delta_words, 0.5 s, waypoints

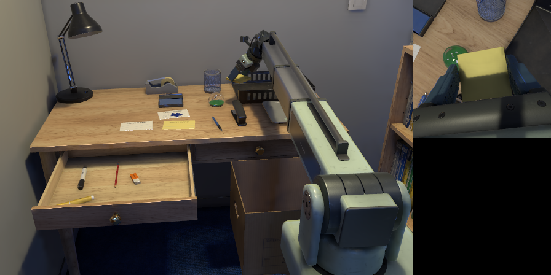R 127 585 1710, -44 79 43, 70 0 71, 75. Camera 1479, -1 46 89, 100 1 0

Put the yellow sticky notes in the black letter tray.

R right 81 down 41 away 153 cw 12 close 10
